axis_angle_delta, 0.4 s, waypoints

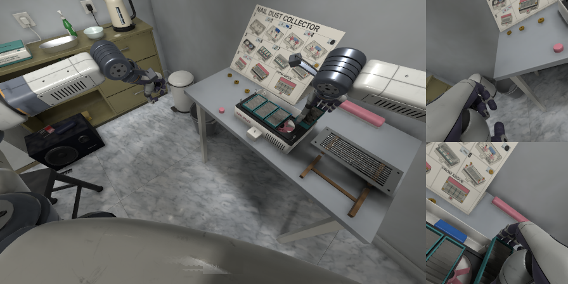R 584 -193 135, 4 4 -100, 81 -58 1, 96, tips 15 -13 123, 21 98 125, 4 99 125, -12 99 121, -28 91 108. L 557 342 103, 0 0 -100, -99 13 0, 11, tips 17 -29 106, 18 -66 108, 7 -43 74, -10 -40 66, -21 -40 59. Base. Head 14 54. Camera 120 18 518, 56 14 -81, 25 -97 0

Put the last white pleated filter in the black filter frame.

right position: -0.5 4.1 -3.7; rotation: 0.50 0.33 0.80 1.1; gripper: 8.1; thumb: 0.0 1.5 0.4; index: 0.0 -0.8 0.1; middle: 0.0 -0.6 0.0; ring: 0.0 0.0 0.1; little: 0.0 0.0 0.0
left position: 0.0 0.0 0.0; gripper: 1.1; thumb: 0.0 0.1 0.0; index: 0.0 0.0 0.0; middle: 0.0 0.0 0.0; ring: 0.0 0.0 0.0; little: 0.0 0.0 -0.1
base: 0.0 0.0 0.0
head: 0.0 -0.1
